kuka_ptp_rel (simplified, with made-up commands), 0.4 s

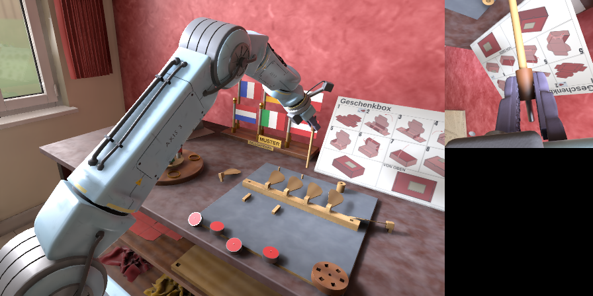R joints 9 43 14 71 -66 46 -126, 784 -94 230, 58 -40 -72, 55 83 -2, 14. Torso joints 452. Base. Camera -16 -336 500, 74 54 -41, 60 -80 3

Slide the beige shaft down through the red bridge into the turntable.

PTP_REL {A1 -6.60, A2 -7.90, A3 -0.37, A4 10.77, A5 -2.06, A6 -0.71, A7 7.40}
GRIP(0.4)
